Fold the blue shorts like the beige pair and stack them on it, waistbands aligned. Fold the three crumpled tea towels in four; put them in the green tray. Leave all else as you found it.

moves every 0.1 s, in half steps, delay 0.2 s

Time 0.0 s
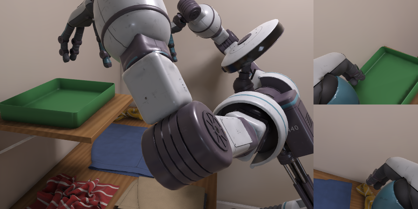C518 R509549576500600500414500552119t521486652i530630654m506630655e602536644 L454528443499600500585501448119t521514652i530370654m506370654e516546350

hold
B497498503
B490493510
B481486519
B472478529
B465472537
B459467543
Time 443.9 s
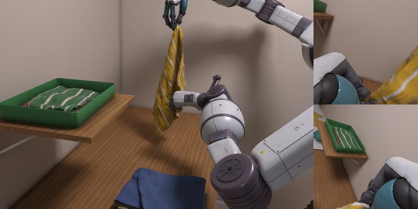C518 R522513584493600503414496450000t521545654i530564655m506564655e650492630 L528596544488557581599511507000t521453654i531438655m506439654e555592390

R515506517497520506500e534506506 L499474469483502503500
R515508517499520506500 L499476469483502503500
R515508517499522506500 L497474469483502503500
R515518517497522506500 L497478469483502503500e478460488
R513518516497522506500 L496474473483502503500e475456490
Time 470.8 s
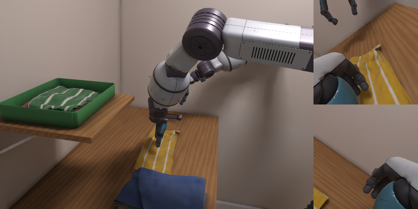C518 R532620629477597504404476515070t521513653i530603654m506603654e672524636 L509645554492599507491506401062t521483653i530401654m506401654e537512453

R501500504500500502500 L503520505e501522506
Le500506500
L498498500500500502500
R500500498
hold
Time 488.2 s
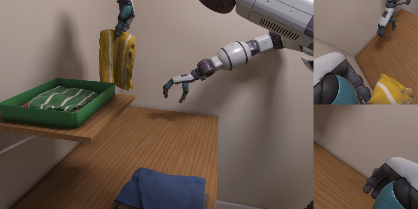C518 R531617631474596504405474515070t521513653i530603654m506603654e674524636 L461519543471593479479472406000t521456654i530436655m506437656e546477453

L489490496498500502500e507510519
hold
L498498498
hold
hold
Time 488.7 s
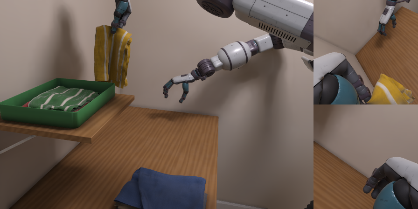C518 R531617631474597504405474515070t521513653i530603654m506603654e674524636 L458517541470593478479471407000t521456654i530436655m506437656e547481459

hold
hold
hold
L500500502
hold
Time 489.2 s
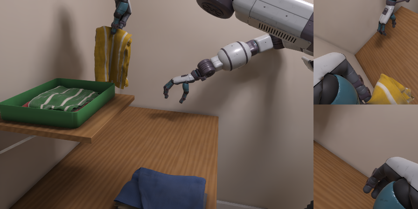C518 R531618631474597504405474515070t521513653i530603654m506603654e674524636 L458517541470593478479471407000t521456654i530436655m506437656e547481460

hold
hold
hold
hold
hold
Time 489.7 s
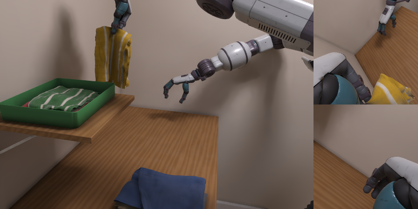C518 R531618631474597504405474515070t521513653i530603654m506603654e674524636 L458517542470593478479471407000t521456654i530436655m506437656e547482461

hold
hold
hold
hold
hold
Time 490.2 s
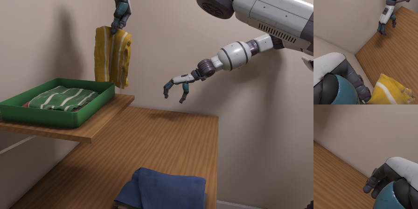C518 R531618631474597504405474515070t521513653i530603654m506603654e674524636 L458517542470593478479471407000t521456654i530436655m506437656e547482461

hold
hold
hold
hold
hold
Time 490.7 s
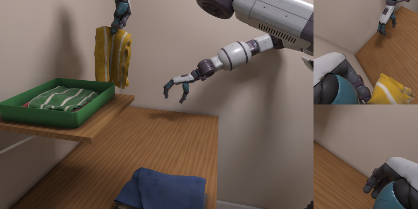C518 R531618631474597504405474515070t521513653i530603654m506603654e674524636 L458517542470593478479471407000t521456654i530436655m506437656e547482461

hold
L496500497
L493502493
L488504488500500502500
L484504485e491512492
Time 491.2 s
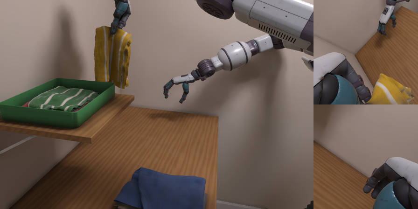C518 R531618631474597504405474515070t521513653i530603654m506603654e674524636 L458517541470593478479471407000t521456654i530436655m506437656e547482461

L481506483e494522499
L477510480
L474508475500500502500
L474510471
L473512465
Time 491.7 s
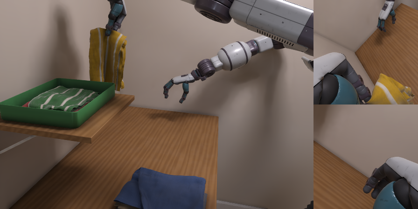C518 R531617631474597504405474515070t521513653i530603654m506603654e674524636 L453519537469593478479471407000t521456654i530436655m506437656e546485461

L475512465502500502500
L476512463502498502500
L476512460502498502500
L478514462504500501500
L480514464504500501500
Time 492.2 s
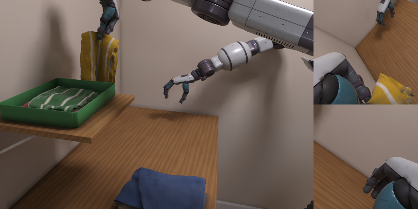C518 R531618631474597504405474515070t521513653i530603654m506603654e674524636 L446522528468592478480471406000t521456654i530436655m506437656e543487455

L480514464504500503500
L480512462504500503500
L482512461506500501500
L482512461508500499500
L483512457510500500500
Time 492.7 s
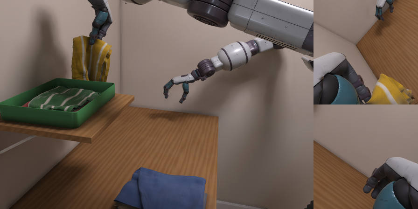C518 R531618631474597504405474515070t521513653i530603654m506603654e674524636 L441525519466592481481473406000t521456654i530436655m506437656e539488442

L485510457512500500500
L487510455512500498500
L489510456512500498500
L489510456512500498500
L489508456512500498500
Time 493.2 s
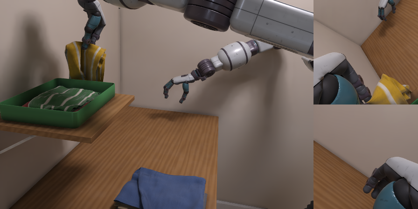C518 R531618631474597504405474515070t521513653i530603654m506603654e674524636 L437529507467594490481483403000t521456654i530436655m506437656e535490426

L490506454512500498500
L490508454515500496500
L490508454515500496500
L491508456515502496500
L493504460512502498500
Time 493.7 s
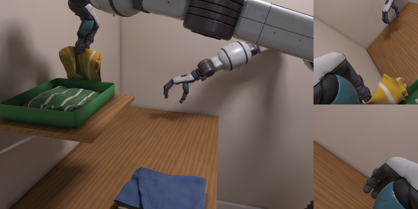C518 R531618631474597504405474515070t521513653i530603654m506603654e674524636 L434531495468595502481495402000t521456654i530436655m506437656e533494410

L493506466512500498500
L495506471511500498500
L496504475509500497500
L497500481
L498502488504500499500
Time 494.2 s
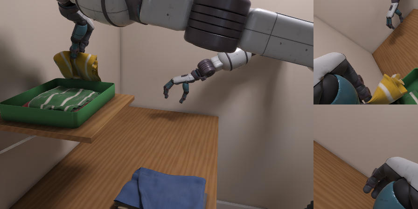C518 R531618631474597504405474515070t521513653i530603654m506603654e674524636 L432532486470595512480506402000t521456654i530436655m506437656e533499399

hold
hold
hold
L500500500
hold
hold
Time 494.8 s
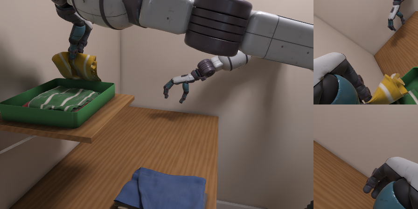C518 R531618631474597504405474515070t521513653i530603654m506603654e674524636 L432532484471595515480509402000t521456654i530436655m506437656e533500396

L503500494502500498500
L506502491505500497500
L509504485511500494500
L511504482516500490500
L510506475516500489500
L510504477516502490500
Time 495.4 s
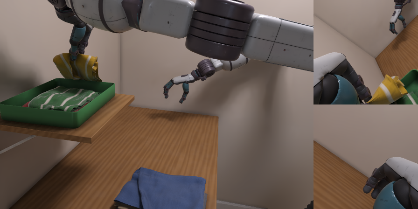C518 R531618631474597504405474515070t521513653i530603654m506603654e674524636 L433533482474594520481515403000t521456654i530436655m506437656e533502393

L510506477516502490500
L510504479516502490500
L508504477518502491500
L508504477518502491500
L506504477516502490500
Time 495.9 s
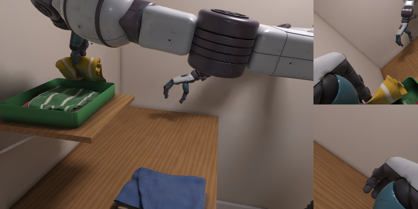C518 R531618631474597504405474515070t521513653i530603654m506603654e674524636 L436534477482593533482530406000t521456654i530436655m506437656e534508385

L504504478516502490500
L503502482513502494500
L502502488509500495500
hold
L500500498
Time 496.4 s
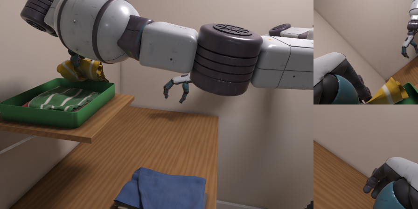C518 R531618631474597504405474515070t521513653i530603654m506603654e674524636 L438535472489588546483544412000t521456654i530436655m506437656e534515380

hold
hold
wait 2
L496500497
L493502495
L489504492502500502500
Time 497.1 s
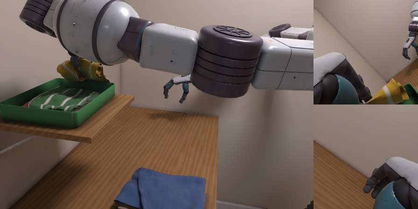C518 R531618631474597504405474515070t521513653i530603654m506603654e674524636 L438535471489588547483545412000t521456654i530436655m506437656e535516379

L485506491
L480506488501500504500
L476506486501498504500
L477510482
L477512480499498504500
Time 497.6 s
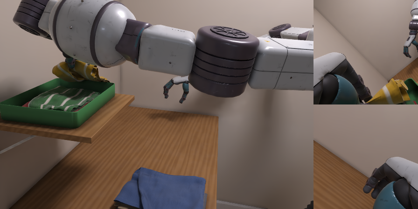C518 R531618631474597504405474515070t521513653i530603654m506603654e674524636 L434536469487587548483545413000t521456654i530436655m506437656e534516382

L475512478501498504500
L475512478501498504500
L477514478
L477514478499498504500
L477516478
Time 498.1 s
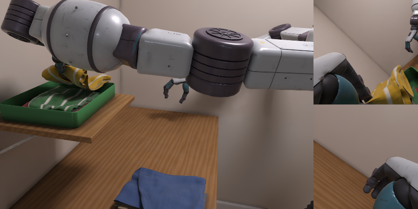C518 R531618631474597504405474515070t521513653i530603654m506603654e674524636 L427539463484586548483546413000t521456654i530436655m506437656e533517386

L479518478
L483518479500498502500
L486520477
L490520474500498502500
L492522472502498500500
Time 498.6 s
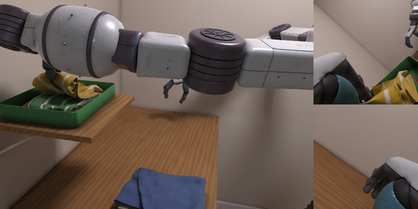C518 R531618631474597504405474515070t521513653i530603654m506603654e674524636 L422544457482586548483546413000t521456654i530436655m506437656e532518392

L497522471
L501524472
L503522472500498500500
L505520472502498498500
L507518473
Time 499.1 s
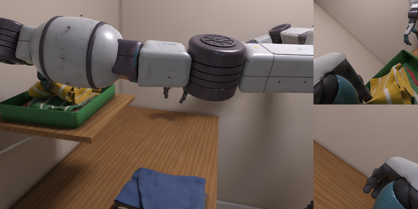C518 R531618631474597504405474515070t521513653i530603654m506603654e674524636 L421549451481585549484546413000t521456654i530436655m506437656e532521390

L508516475500500498500
L510514479
L509510485
L508508487500500498500
L506506491
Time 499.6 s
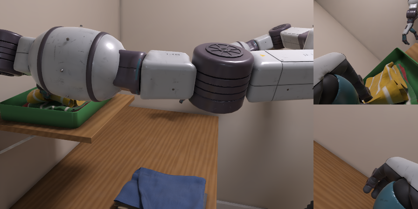C518 R531618631474597504405474515070t521513653i530603654m506603654e674524636 L423554444481585549485547413000t521456654i530436655m506437656e534525382

L503504494
hold
L500500500
hold
hold
Lt502484495i500508497m500502497
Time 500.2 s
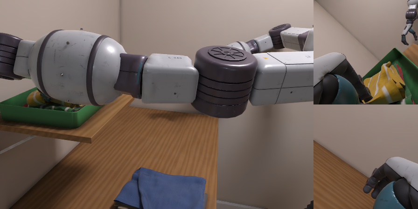C518 R531618631474597504405474515070t521513653i530603654m506603654e674524636 L424555442482585549485547413000t521456654i530436655m506437656e534526379

Lt501497498i500494500m500491499
Lt500506499i500485501m500486500
Lt500509499i500487499m500485500
Li500489499
Lt500504500i500496499m500496499
hold
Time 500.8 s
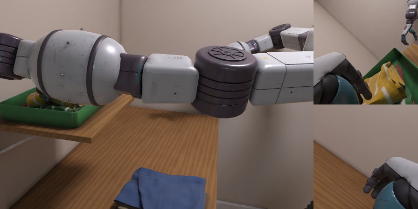C518 R531618631474597504405474515070t521513653i530603654m506603654e674524636 L424555442482585549485547413018t521461653i530423655m506422655e534526379

Lm500501500
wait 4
L499496496
L498494489
L497490483
L497486481
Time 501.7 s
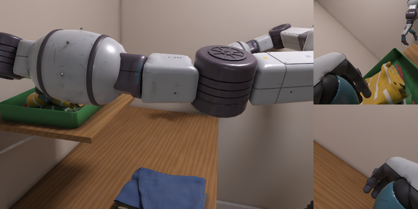C518 R531618631474597504405474515070t521513653i530603654m506603654e674524636 L424555442482585549485547413023t521463653i530421654m506421654e534526380

L495478479
L495472479
L493466481
L497462483
L503460484
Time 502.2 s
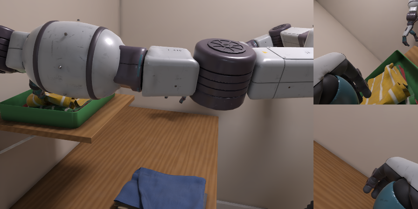C518 R531618631474597504405474515070t521513653i530603654m506603654e674524636 L423550436482585550485547413023t521463653i530421654m506421654e534522381

L509460485
L512464490
L513470494500498500500
L508482499
hold
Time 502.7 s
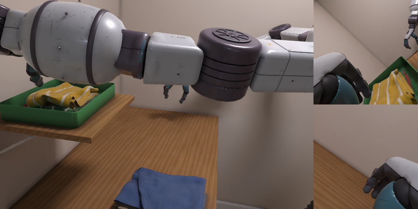C518 R531618631474597504405474515070t521513653i530603654m506603654e674524636 L424540433482585549486547413023t521463653i530421654m506421654e534517380

hold
L500502500
hold
L500500498
hold
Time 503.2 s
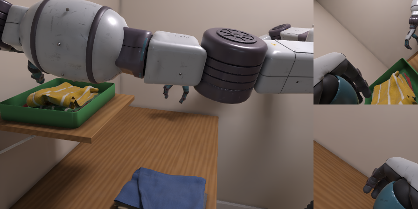C518 R531618631474597504405474515070t521513653i530603654m506603654e674524636 L425538433482585549486547413022t521463653i530421654m506421654e536517376

Lt500499500i500501500m500501500
L497500506496500501500t500496500i500504500m500505500
L496502511493500503500t500496500
L493504519489502504500t500499500i500501500m499500500
L490508523485502504500t500496499i500502499m500501499
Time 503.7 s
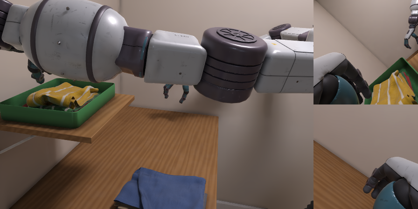C518 R531618631474597504405474515070t521513653i530603654m506603654e674524636 L424538433481586548486546412018t521461653i530423654m506424654e535517376

L489508527483502503500t500500501i500501500m500501500
L490512525483500505500t500499500m500501500
L488514524483500507500t501493498i500504499m500502499
L488516522483500507500t500499500i500500501m500500501
L490522525483500505500t500498500i500501500m501500500
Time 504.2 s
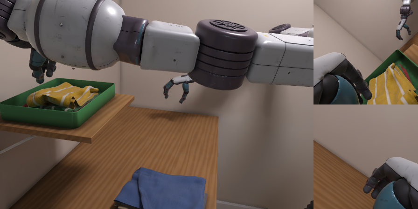C518 R531618631474597504405474515070t521513653i530603654m506603654e674524636 L422541439478591536483533407013t521459653i530425654m506426654e534513384

L490526525485498506500t500495499i500503499m500502500
L490530523487498506500t500502501i500501500m500499500
L493532515487500506500i500499501m500499501
L497528508491500505500m500499500
L499520504t500502500i500499500
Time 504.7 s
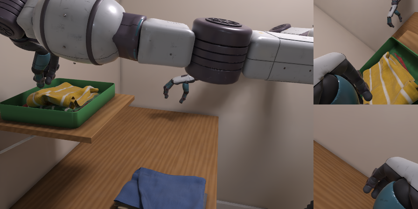C518 R531618631474597504405474515070t521513653i530603654m506603654e674524636 L419548444473594523483519403008t522455653i530427654m506426654e532512389

L500512500
L500504500500500500500
L500500500
hold
hold
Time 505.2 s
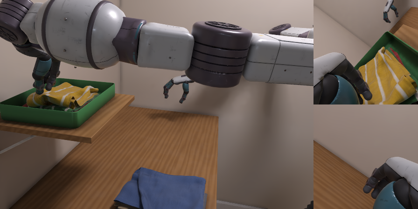C518 R531618631474597504405474515070t521513653i530603654m506603654e674524636 L418552445472594520482516403012t521458653i530426655m506426654e533514388

L500502500
L500504500
L500508500
L500510500
L500510500
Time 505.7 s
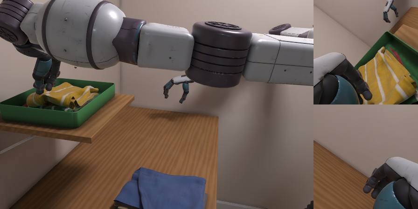C518 R531618631474597504405474515070t521513653i530603654m506603654e674524636 L419552445472594520482516403012t521458653i530426655m506426654e533514388

L500510500
L500512500
L500512500
L500512500
L500512500
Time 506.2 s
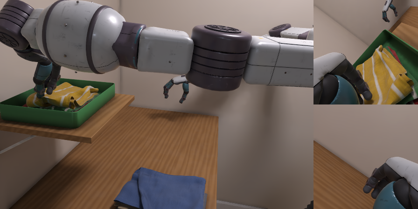C518 R531618631474597504405474515070t521513653i530603654m506603654e674524636 L419555445472594520482515403012t521458653i530426655m506426654e533516387

L500512500
L500512500
L500512500
L500512500
L500512500
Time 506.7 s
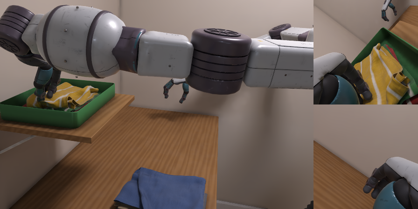C518 R531618631474597504405474515070t521513653i530603654m506603654e674524636 L419558445472594520482515403012t521459653i530426655m506426654e533517387

L500512500
L500512500
L500512500
L500512500
L500510500
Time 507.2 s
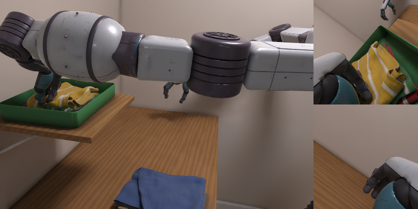C518 R531618631474597504405474515070t521513653i530603654m506603654e674524636 L419561445472594520482515403012t521458653i530426655m506426654e533519386

L500508500
L500508500
hold
hold
hold
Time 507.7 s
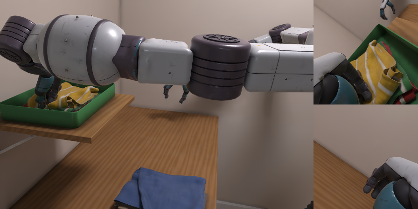C518 R531618631474597504405474515070t521513653i530603654m506603654e674524636 L419563445472594520482515403012t521458653i530426655m506426654e533520386

hold
L500490500
L500474500
L500460500
L502456500
L508456499
L515458496e508474475
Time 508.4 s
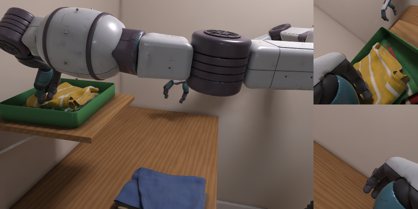C518 R531618631474597504405474515070t521513653i530603654m506603654e674524636 L419558445472594520482516403012t521458653i530426655m506426654e533518386

L519464493
L521472495
L513488496500500498500
hold
hold
